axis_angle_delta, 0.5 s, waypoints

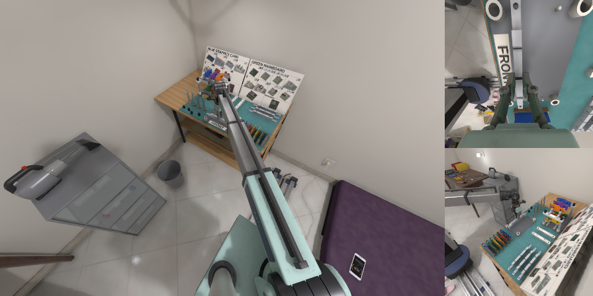R 665 665 73, 0 0 -100, 100 0 0, 13. Base. Camera 15 210 826, 47 32 -82, 56 -83 0

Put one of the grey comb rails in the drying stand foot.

position: 0.1 -0.1 -0.7; gripper: 0.0
